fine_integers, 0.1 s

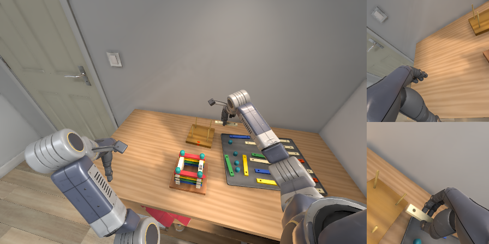R 640 -386 133, 0 0 -100, 90 -44 0, 13, tips 15 33 124, 23 61 125, 6 61 125, -10 43 56, -22 42 51. L 456 143 204, 0 0 -100, -99 12 0, 96, tips 15 12 123, 21 -106 124, 4 -106 125, -13 -107 122, -28 -104 102. Base. Camera 117 -22 626, 75 -19 -64, -24 -97 0
64035,-38609,13299,26635,16625,66,1272,1504,3292,12420,2340,6062,12513,580,6066,12490,-1014,4319,5588,-2187,4155,5071,45609,14280,20366,-20844,23471,42,9600,1507,1199,12309,2109,-10566,12423,401,-10620,12530,-1253,-10689,12154,-2813,-10438,10221,0,0,0

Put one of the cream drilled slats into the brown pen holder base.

67354,-34968,14585,26932,16164,59,0,1727,5223,11779,2256,5148,12206,574,5186,12117,-1026,4346,5570,-2148,4155,5070,45579,14271,20370,-20844,23476,44,9600,1507,1199,12309,2109,-10566,12423,401,-10620,12530,-1253,-10689,12154,-2813,-10438,10221,-14,-19,3
